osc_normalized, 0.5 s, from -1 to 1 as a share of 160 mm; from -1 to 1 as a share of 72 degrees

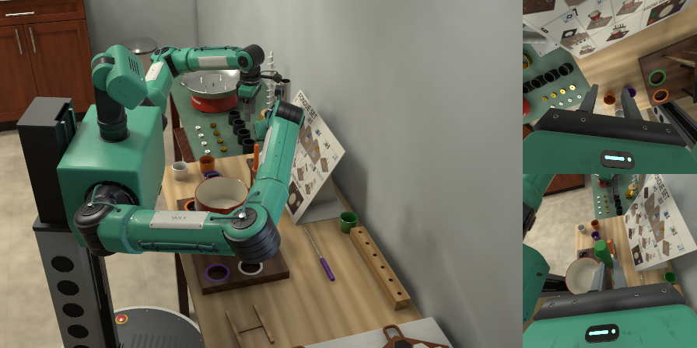R 452 114 389, -22 67 -71, 95 32 0, 13. L 382 474 253, 0 -1 -100, -26 -97 1, 44. Base. Camera 478 -1348 1309, -2 81 -58, 100 4 2

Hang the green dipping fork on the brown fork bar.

[0.001, -0.001, -0.079, 0.000, 0.000, 0.000, 0.99, 0.000, 0.000, 0.000, 0.000, 0.000, 0.000, 0.20, 0.000, 0.000, 0.000]
